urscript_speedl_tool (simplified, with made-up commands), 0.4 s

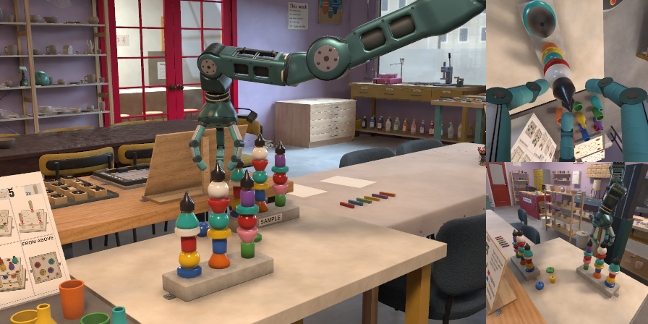R -63 259 1321, -2 96 -26, -7 -26 -96, 57, tips 0 -37 152, 32 18 152, -31 18 153. Base. Camera 549, 0 19 98, 100 1 0

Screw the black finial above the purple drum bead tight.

speedl(in_tool([0.000, 0.024, -0.093, 0.00, 0.00, -0.01]), a=5)
rq_move(157)
set_thumb([0.000, 0.000, 0.000])
set_index([0.000, 0.000, 0.000])
set_middle([0.000, 0.000, 0.000])
set_base([0.000, 0.000, 0.002])
